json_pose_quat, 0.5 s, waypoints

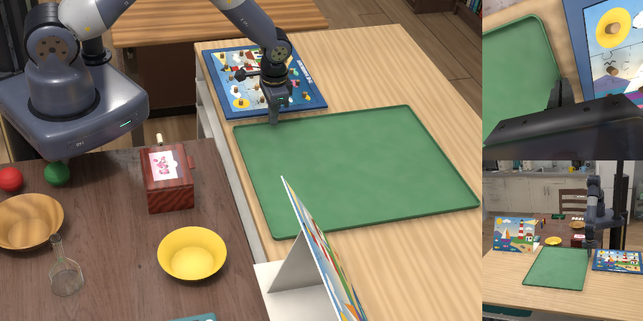R 303 453 20, 2 4 -100, -89 46 0, 3. Base. Camera 1191 -486 1011, -55 51 -66, 66 75 3
{"arm": {"position": [0.303, 0.453, 0.020], "rotation": [0.021, -0.520, 0.854, 0.013], "gripper": 0.003}, "base": [0.000, 0.000, 0.000]}

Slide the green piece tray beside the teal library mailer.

{"arm": {"position": [0.380, 0.563, 0.021], "rotation": [0.061, -0.521, 0.851, 0.042], "gripper": 0.000}}
